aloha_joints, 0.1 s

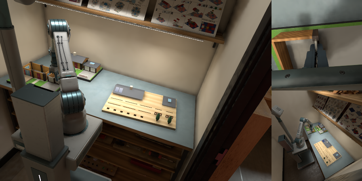R joints -44 39 0 99 1 41 -47, 440 373 67, 0 1 -100, -100 -2 0, 3. Torso joints 546. Base. Camera -570 -437 854, 82 17 -55, 29 -94 15
[-0.775, 0.684, -0.003, 1.731, 0.015, 0.719, -0.827, 0.03, 0.546, 0.000, 0.000, 0.000]

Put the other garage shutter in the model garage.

[-0.773, 0.691, -0.002, 1.734, 0.015, 0.709, -0.828, 0.00, 0.546, 0.000, 0.000, 0.000]
